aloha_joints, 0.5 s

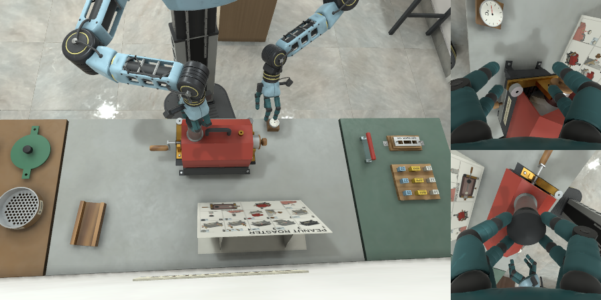R joints 75 40 -71 100 81 -101 -137, 478 -153 1181, -1 0 -100, -97 -25 1, 35, tips 19 -25 130, 19 27 131, -19 26 131, -19 -24 130. L joints 47 54 -87 121 22 -62 -99, 431 143 999, 49 -13 -86, 87 1 50, 68, tips 19 42 131, 19 -42 131, -19 -42 131, -19 42 131. Torso joints 912. Base. Camera 881 -247 2026, -31 17 -93, 30 95 8
[0.826, 0.941, -1.525, 2.120, 0.387, -1.086, -1.729, 0.61, 0.019, 0.042, 0.131, 0.019, -0.042, 0.131, -0.019, -0.042, 0.131, -0.019, 0.042, 0.131, 1.310, 0.691, -1.243, 1.746, 1.405, -1.770, -2.392, 0.32, 0.019, -0.025, 0.130, 0.019, 0.027, 0.131, -0.019, 0.026, 0.131, -0.019, -0.024, 0.130, 0.912, 0.000, 0.000, 0.000]

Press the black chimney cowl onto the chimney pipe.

[0.826, 0.940, -1.525, 2.119, 0.388, -1.085, -1.730, 0.61, 0.019, 0.042, 0.131, 0.019, -0.042, 0.131, -0.019, -0.042, 0.131, -0.019, 0.042, 0.131, 1.287, 0.692, -1.255, 1.742, 1.383, -1.743, -2.398, 0.18, 0.018, -0.006, 0.124, 0.021, -0.003, 0.119, -0.017, -0.005, 0.118, -0.017, 0.005, 0.118, 0.912, 0.000, 0.000, 0.000]
